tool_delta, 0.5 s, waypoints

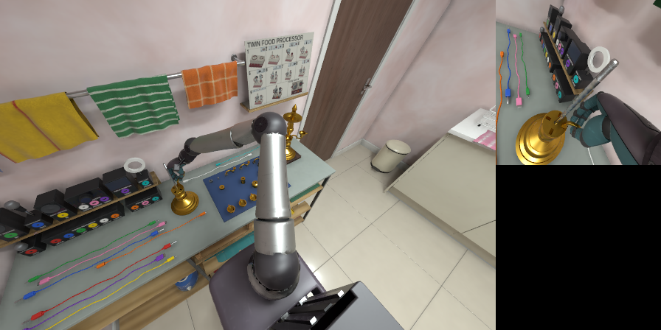R -345 652 507, -5 99 -11, -97 -2 25, 4, tips 15 37 124, 24 56 125, 7 56 125, -10 43 56, -22 41 51. Base. Camera 1655, 0 74 68, 100 0 0

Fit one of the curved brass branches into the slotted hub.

R499500508500499499496t501509497i499496499m500495498r500500500l500500500 B500500500
